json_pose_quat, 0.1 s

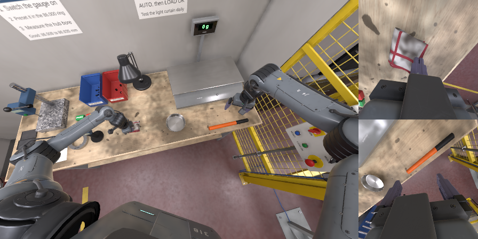R 604 -216 268, 0 0 -100, 0 -100 0, 94. L 353 420 59, 0 0 -100, -78 -63 0, 1. Base. Camera 214 15 903, 35 10 -93, 27 -96 0
{"right": {"position": [0.604, -0.216, 0.268], "rotation": [0.000, 1.000, 0.000, 0.000], "gripper": 0.094}, "left": {"position": [0.353, 0.420, 0.059], "rotation": [0.001, -0.902, 0.432, -0.001], "gripper": 0.001}, "base": [0.000, 0.000, 0.000]}

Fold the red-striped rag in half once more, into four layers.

{"left": {"position": [0.355, 0.422, 0.065], "rotation": [-0.004, -0.899, 0.438, 0.001], "gripper": 0.000}}
